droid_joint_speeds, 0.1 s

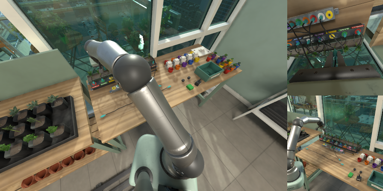R joints -60 40 -10 70 -5 44 24, 495 558 202, 40 25 -88, -54 84 0, 13. Torso joints 465. Base. Head 11 56. Camera 2 164 664, 55 11 -83, 20 -98 0

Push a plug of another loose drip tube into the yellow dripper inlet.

[0.20, 0.19, 0.16, 0.46, -0.06, -1.09, -0.36, 1.00, 0.001, 0.000, 0.000, 0.00, 0.00, 0.00]
